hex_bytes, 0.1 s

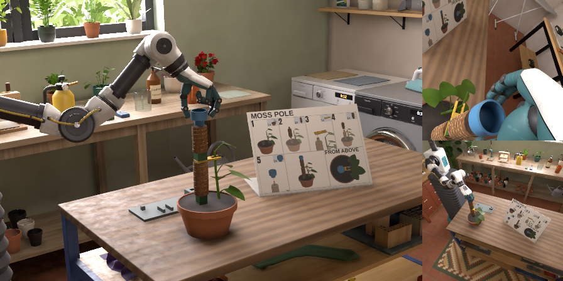R -43 408 1712, 1 100 -2, 97 0 25, 54, tips 15 12 124, 24 81 125, 6 81 125, -10 40 63, -22 40 55. Base. Camera 1636, -1 28 96, 100 2 0

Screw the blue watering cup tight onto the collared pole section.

7F98048087FC7F456E700800800800800800800800800800800800800802804813800800800
